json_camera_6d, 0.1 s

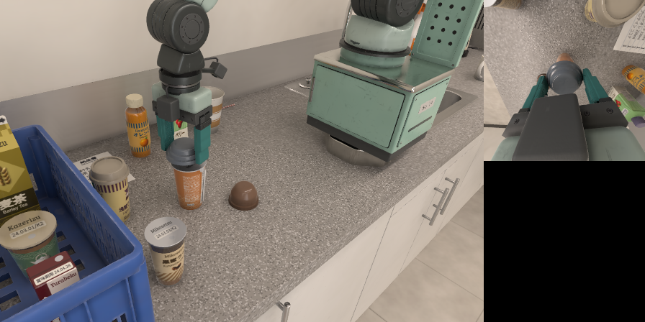R -107 -23 660, -5 83 55, -86 -32 41, 71. Camera 492, 5 -83 -56
{"arm": {"position": [-0.107, -0.023, 0.660], "rotation": [-0.513, 0.455, -0.728, -0.857, -0.317, 0.407], "gripper": 0.071}}

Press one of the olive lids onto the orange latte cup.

{"arm": {"position": [-0.104, -0.019, 0.672], "rotation": [-0.514, 0.455, -0.727, -0.857, -0.317, 0.407], "gripper": 0.064}}
